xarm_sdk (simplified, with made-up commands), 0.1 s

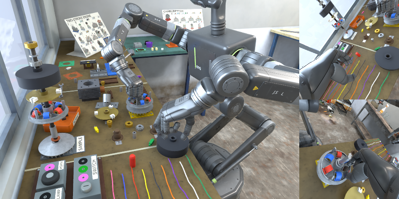R 469 -13 86, 0 0 -100, -46 89 0, 11, tips 15 28 124, 15 65 126, 7 43 74, -9 40 66, -22 39 60. L 507 368 175, 0 0 -100, -77 64 0, 34, tips 15 -22 125, 24 -71 126, 6 -71 125, -10 -41 66, -21 -39 60. Base. Camera 779 758 555, -39 -78 -50, -90 44 1
right.set_servo_cartesian([469.3, -12.5, 86.2, -180.0, 0.1, -152.8])
right.set_gripper_position(97)
right.move_thumb(15.2, 28.4, 124.4)
right.move_index(15.0, 65.2, 125.8)
right.move_middle(6.7, 43.5, 74.0)
right.move_ring(-9.5, 40.2, 65.7)
right.move_little(-21.6, 39.3, 59.7)
left.set_servo_cartesian([506.5, 368.3, 175.1, -179.9, 0.1, -129.9])
left.set_gripper_position(300)
left.move_thumb(14.9, -22.2, 124.7)
left.move_index(24.3, -71.2, 125.6)
left.move_middle(5.7, -70.8, 124.9)
left.move_ring(-9.5, -40.6, 66.4)
left.move_little(-20.9, -38.7, 59.9)
base.move(0.0, 0.0, 0.0)

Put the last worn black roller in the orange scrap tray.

right.set_servo_cartesian([469.3, -12.5, 82.1, -179.9, 0.1, -152.8])
right.set_gripper_position(35)
right.move_thumb(15.2, 33.4, 124.4)
right.move_index(16.0, 58.2, 125.8)
right.move_middle(6.7, 43.1, 73.8)
right.move_ring(-9.8, 39.8, 65.1)
right.move_little(-21.4, 39.4, 59.7)
left.set_servo_cartesian([506.4, 368.4, 175.2, -179.9, 0.1, -129.9])
left.set_gripper_position(299)
left.move_thumb(14.6, -22.0, 124.7)
left.move_index(24.2, -70.5, 125.6)
left.move_middle(5.7, -70.4, 124.9)
left.move_ring(-9.6, -40.6, 65.5)
left.move_little(-20.7, -38.6, 60.0)
